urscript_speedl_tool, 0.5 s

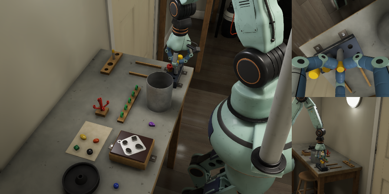R 136 693 920, 1 100 0, -98 1 -21, 11, tips 0 -13 132, 12 7 132, -11 6 132. Base. Camera 783, 1 69 72, 100 -1 0

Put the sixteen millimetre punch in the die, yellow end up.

speedl(in_tool([-0.002, 0.005, 0.023, 0.00, 0.00, 0.00]), a=5)
rq_move(255)
set_thumb([0.000, 0.000, 0.000])
set_index([0.000, 0.000, 0.000])
set_middle([0.000, 0.000, 0.000])
set_base([0.000, 0.000, 0.000])
